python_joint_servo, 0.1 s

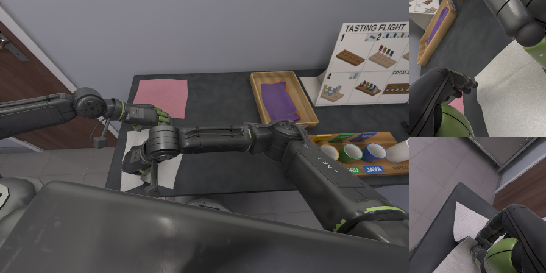R joints 60 -9 -90 104 53 -66 10, 203 228 40, 4 0 -100, -17 98 -1, 0, tips 16 50 120, 16 61 125, 4 56 124, -13 54 122, -27 55 109. L joints 66 83 -88 125 90 -34 -46, 368 257 43, 25 4 -97, -25 97 -3, 96, tips 15 10 123, 21 -105 124, 4 -104 126, -13 -105 121, -28 -101 104. Torso joints 436. Base. Head 10 60. Camera 87 15 538, 49 8 -87, 17 -98 0
right.servo_j([1.041, -0.149, -1.565, 1.819, 0.933, -1.145, 0.173])
right.gripper.move(0.000)
right.move_thumb(0.016, 0.050, 0.120)
right.move_index(0.016, 0.061, 0.125)
right.move_middle(0.004, 0.056, 0.124)
right.move_ring(-0.013, 0.054, 0.122)
right.move_little(-0.027, 0.055, 0.109)
left.servo_j([1.151, 1.457, -1.544, 2.188, 1.566, -0.600, -0.801])
left.gripper.move(0.096)
left.move_thumb(0.015, 0.010, 0.123)
left.move_index(0.021, -0.105, 0.124)
left.move_middle(0.004, -0.104, 0.126)
left.move_ring(-0.013, -0.105, 0.121)
left.move_little(-0.028, -0.101, 0.104)
torso.move(0.436)
base.move(0.000, 0.000, 0.000)
head.move(0.174, 1.048)

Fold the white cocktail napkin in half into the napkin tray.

right.move_thumb(0.020, 0.074, 0.105)
right.move_index(0.019, 0.039, 0.116)
right.move_middle(0.004, 0.049, 0.120)
left.servo_j([1.148, 1.455, -1.546, 2.188, 1.559, -0.596, -0.796])
left.move_thumb(0.015, 0.011, 0.123)
left.move_index(0.021, -0.104, 0.124)
left.move_middle(0.004, -0.105, 0.125)
left.move_little(-0.028, -0.104, 0.102)
head.move(0.173, 1.047)
